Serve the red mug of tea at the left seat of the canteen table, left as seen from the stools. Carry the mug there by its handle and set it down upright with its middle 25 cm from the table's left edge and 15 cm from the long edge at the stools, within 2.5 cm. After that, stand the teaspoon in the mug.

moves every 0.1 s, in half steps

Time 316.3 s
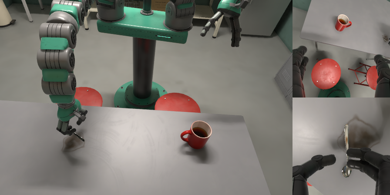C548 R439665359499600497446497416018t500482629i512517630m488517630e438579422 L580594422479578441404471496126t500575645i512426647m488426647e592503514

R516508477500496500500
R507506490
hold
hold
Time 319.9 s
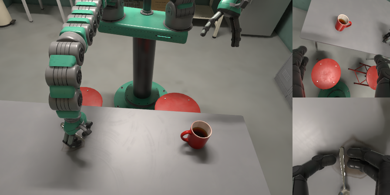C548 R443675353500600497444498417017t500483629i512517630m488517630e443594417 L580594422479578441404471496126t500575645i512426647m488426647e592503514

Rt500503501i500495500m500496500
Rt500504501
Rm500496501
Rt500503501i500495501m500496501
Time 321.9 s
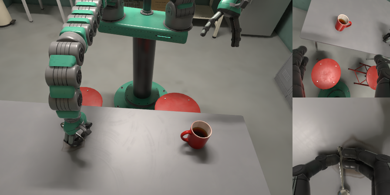C548 R443674353500600497443498418003t500488629i512508631m488509630e443594417 L580594422479578441404471496126t500575645i512426647m488426647e592503514

R500486500
R500482500
R500478500
R502476499t500504498i500496498m500497499
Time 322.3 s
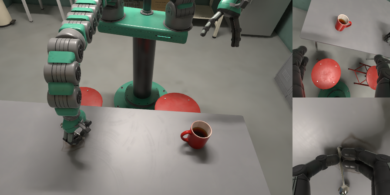C548 R443671353500600497443497418003t500489629i512508631m488509630e443591417 L580594422479578441404471496126t500575645i512426647m488426647e592503514

R502478499
R500482500t500504498i500495498m500497499
Rt500504498i500494497m500497499
R500496500t500505498
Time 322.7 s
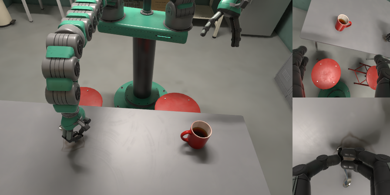C548 R443667353500600497443498418000t500490628i512508631m488506629e443589417 L580594422479578441404471496126t500575645i512426647m488426647e592503514

Ri500493496m500497499
Rt500506497i500492495
Rt500506497i500490494m500498499
R500496500t500506497i500489494m500498500
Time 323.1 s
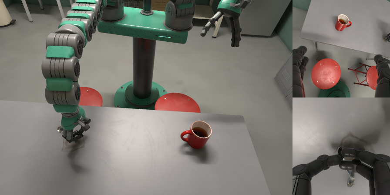C548 R443667353500600497443498418000t500492628i512508632m488503628e443590417 L580594422479578441404471496126t500575645i512426647m488426647e592503514

R500490500
R500484500t500506497i500488492m500498500
R500482500t500507496i500487491
R500482500t500507496m500497499
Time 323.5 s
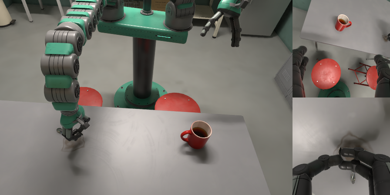C548 R443664353500600497443498418000t500493628i512507632m488502628e443588417 L580594422479578441404471496126t500575645i512426647m488426647e592503514

R500484500
R500488500t500507496i500490493m500495497
R500492500t500508496m500495497e506492498
R500496500i500489493m500494497
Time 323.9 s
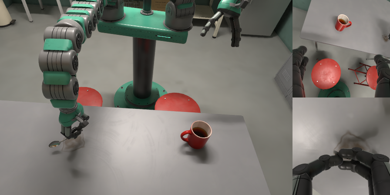C548 R443661353500600497443498418000t500494627i512504630m488501628e443586417 L580594422479578441404471496126t500575645i512426647m488426647e592503514

Rt500509495
hold
Rt500510494i500487491m500494496
R502500499
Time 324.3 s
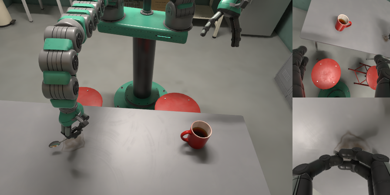C548 R443661353500600497444498418000t500495628i512504630m488501628e444586417 L580594422479578441404471496126t500575645i512426647m488426647e592503514

R508494500499502498500
R517488501499504496500
R534478501500506492500
R551466498498510486500
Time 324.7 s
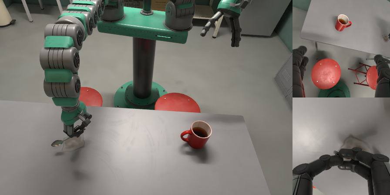C548 R446659353502600497442499419000t500495628i512504630m488501628e445583418 L580594422479578441404471496126t500575645i512426647m488426647e592503514

R568458497497514482500
R577450500498516480500t500510494i500486491m500493496
R582450501498516478500
R582450501498516478500
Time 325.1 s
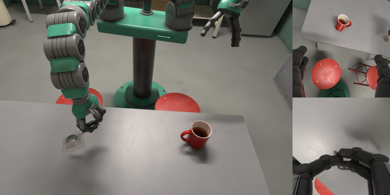C548 R463648352517598493433507426000t500495628i512504630m488500628e448573420 L580594422479578441404471496126t500575645i512426647m488426647e592503514

R584448501498518478500
R581450499497518476500
R583454499497516476500
R584456501498516478500
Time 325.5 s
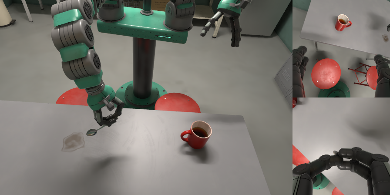C548 R482638352532594488426518435000t500495628i512504631m488500628e453564423 L580594422479578441404471496126t500575645i512426647m488426647e592503514

R587458500498518478500
R587462500498518478500
R587468500498518478500i500486490m500493496
R590468501495518476500
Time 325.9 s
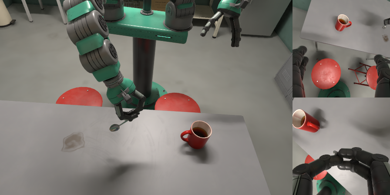C548 R502629352545587482421529446000t500495628i512504631m488500628e460557426 L580594422479578441404471496126t500575645i512426647m488426647e592503514

R592470500495518476500
R592478502498518478500
R594480500498518478500
R594484500496518478500
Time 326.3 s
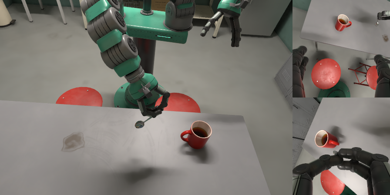C548 R523624352557578473421542456000t500495628i512503631m488500628e469553430 L580594422479578441404471496126t500575645i512426647m488426647e592503514

R596484499495518476500
R596488501495518476500
R594492502496518478500
R596490501496518478500
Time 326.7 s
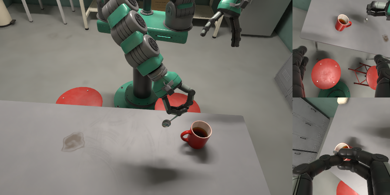C548 R544620351565566462424554465000t500495628i512503631m488500628e480552434 L580594422479578441404471496126t500575645i512426647m488426647e592503514

R596492501498518478500
R594492500496518478500
R586492502496516480500
R571492500497514484500
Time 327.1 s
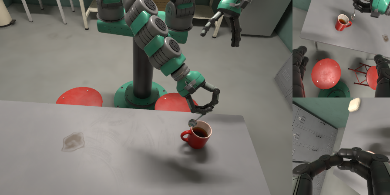C548 R562618351569556454429565472000t500495628i512503631m488500628e493555438 L580594422479578441404471496126t500575645i512426647m488426647e592503514

R548496501497510488500
R529498500
R515500502499502498500t500511494i500486489
R506500500
